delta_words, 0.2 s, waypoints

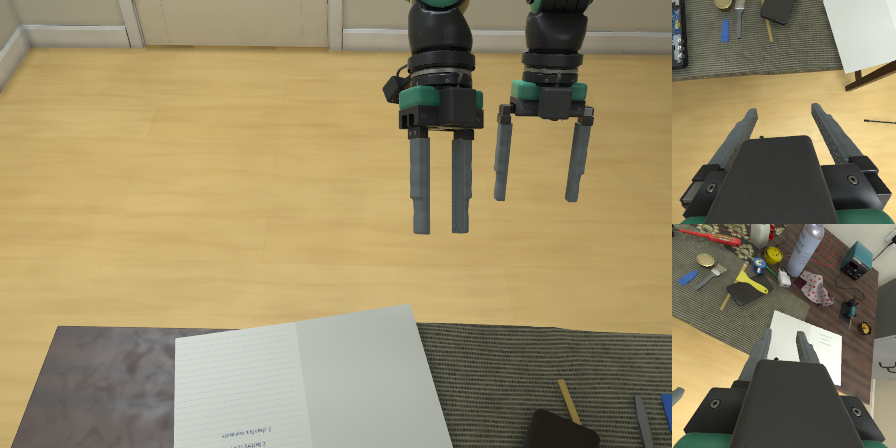R 111 477 439, 1 70 -72, -91 -29 -29, 36. L 257 554 565, -1 88 -48, -100 0 2, 80. Camera 687, 0 74 68, 100 0 0

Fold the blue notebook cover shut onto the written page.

R down 28 tipaway 0 L down 28
